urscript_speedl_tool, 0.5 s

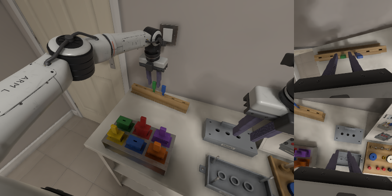R 286 313 181, 8 98 18, 92 0 -39, 34. L 41 399 541, 9 98 15, 87 0 -49, 42. Base. Camera 501, 0 69 73, 100 0 0

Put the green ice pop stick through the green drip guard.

speedl(in_tool([0.000, 0.000, 0.000, 0.00, 0.00, 0.00]), a=5) # right
rq_move(187) # right
speedl(in_tool([0.009, 0.000, -0.047, 0.00, 0.00, 0.00]), a=5) # left
rq_move(223) # left
set_base([0.000, 0.000, 0.000])
